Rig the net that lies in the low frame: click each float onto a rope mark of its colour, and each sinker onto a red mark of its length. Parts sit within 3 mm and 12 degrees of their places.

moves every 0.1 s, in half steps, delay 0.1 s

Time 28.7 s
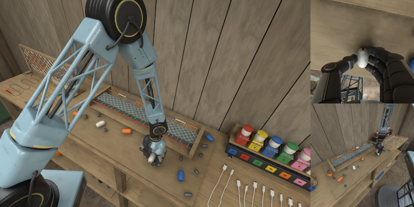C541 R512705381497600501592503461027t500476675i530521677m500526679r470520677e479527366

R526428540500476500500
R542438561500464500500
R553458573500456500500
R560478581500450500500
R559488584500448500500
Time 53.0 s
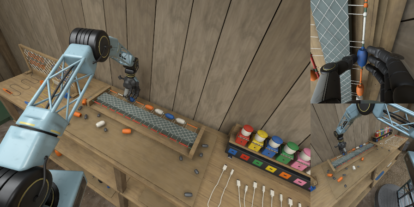C541 R471696500498600497549503587029t500474674i530521677m500527678r470522677e445562408

R472452461500538500500t500492501i500510501m500505500r500509501
R460462447500552500500t500493501i500509501r500508501
R453476439498560501500
R451490435498562501500m500501500
R450494436498562501500
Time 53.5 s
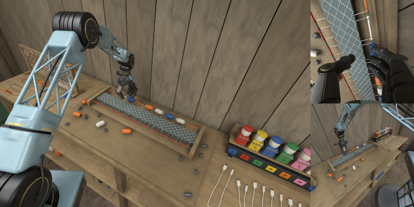C541 R462687488497600498580503560042t500467675i530531678m500532678r470531678e435545400

R449498435498562501500r500501500
R450500436498562501500
R450500436498562501500t500499501
R447500435497562499500
R450500436497562499500
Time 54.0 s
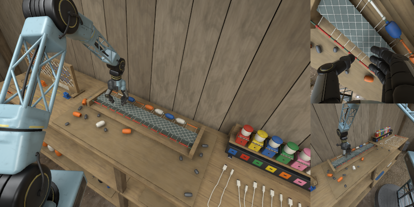C541 R449686471496600500600504507043t500466676i530532678m500532678r470532678e421534393

R450500436500562500500
R451502435500562500500
R450504436498560501500
R448508437498560501500
R452516437498560501500
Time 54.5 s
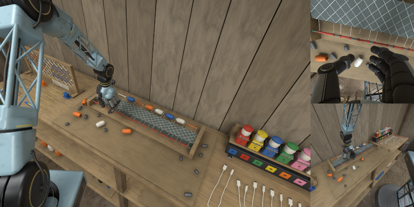C541 R436687454497600502588504453044t500465676i530532678m500532678r470532678e407527386

R457532441497556499500
R464544454497546499500
R476548472500528500500
R490540485500514500500
R499526494
